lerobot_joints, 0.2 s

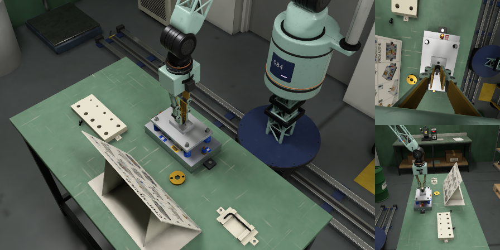R joints 0 38 109 1 33 89, 761 -1 150, 0 1 -100, -100 -1 0, 16. Torso joints 167. Base. Camera 1390 741 1198, -44 -50 -75, -74 67 -1
{"j1.pos": 0.3, "j2.pos": 38.1, "j3.pos": 109.0, "j4.pos": 0.7, "j5.pos": 32.8, "j6.pos": 88.8, "grip.pos": 9, "t1.pos": 166.6, "forward.pos": 0.0, "left.pos": 0.0, "turn_left.pos": 0.0}

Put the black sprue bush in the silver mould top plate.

{"j1.pos": 0.2, "j2.pos": 38.4, "j3.pos": 109.0, "j4.pos": 0.8, "j5.pos": 32.3, "j6.pos": 88.8, "grip.pos": 0, "t1.pos": 166.5, "forward.pos": 0.0, "left.pos": -0.1, "turn_left.pos": 0.0}
